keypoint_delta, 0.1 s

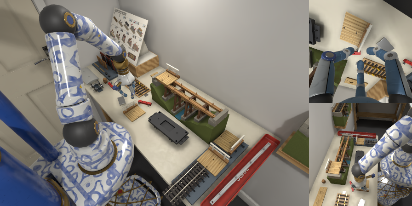R -203 663 740, 2 100 -3, -54 3 84, 34, tips 0 -25 147, 22 13 147, -22 13 147. Base. Camera 778, -7 71 70, 100 10 0

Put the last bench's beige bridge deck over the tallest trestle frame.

R481523494502500506499500492i500500500m500500500 B500500500
